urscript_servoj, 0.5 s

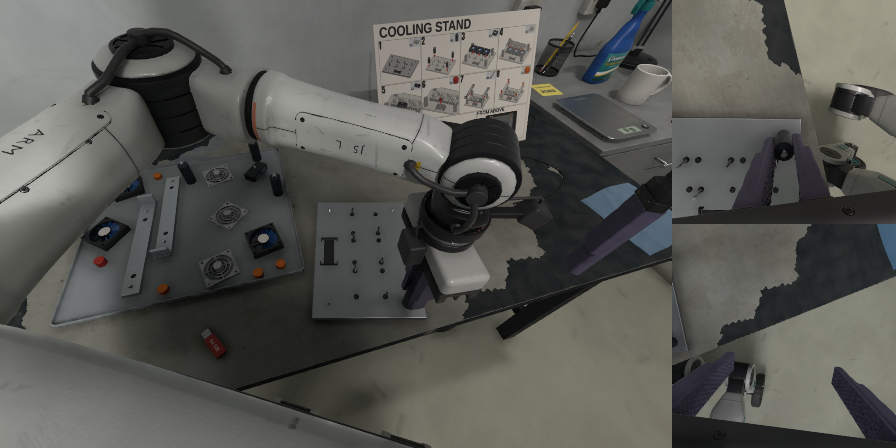R joints -26 132 28 116 -58 70 -140, 392 -295 168, 0 0 -100, 0 -100 0, 128. L joints 91 5 -95 99 -90 85 -152, 359 -52 52, 0 0 -100, -92 -40 0, 22. Torso joints 207. Base. Head 15 52. Camera 143 19 470, 60 16 -78, 25 -97 0
servoj([-0.4587, 2.3053, 0.4840, 2.0181, -1.0036, 1.2300, -2.4485]) # right
rq_move(0) # right
servoj([1.5890, 0.0846, -1.6558, 1.7260, -1.5649, 1.4846, -2.6576]) # left
rq_move(210) # left
set_torso([0.207])
set_base([0.000, 0.000, 0.0000])
set_head([0.2534, 0.9007])

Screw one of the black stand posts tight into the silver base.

servoj([1.5855, 0.0846, -1.6587, 1.7260, -1.5690, 1.4821, -2.4481]) # left
rq_move(186) # left
set_head([0.2520, 0.9002])
